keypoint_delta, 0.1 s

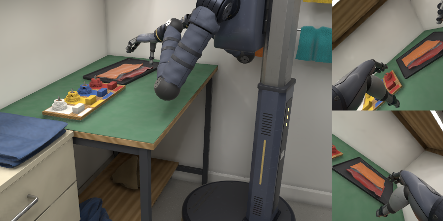R -2 419 1925, -32 93 18, -84 -37 40, 92, tips 15 -7 124, 21 100 126, 4 100 125, -13 101 122, -28 101 104. L -108 427 1684, -33 93 18, 81 37 -46, 96, tips 15 9 124, 21 -102 125, 3 -102 125, -13 -103 122, -28 -102 104. Base. Camera 596, 0 38 93, 100 0 0

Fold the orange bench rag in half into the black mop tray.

done
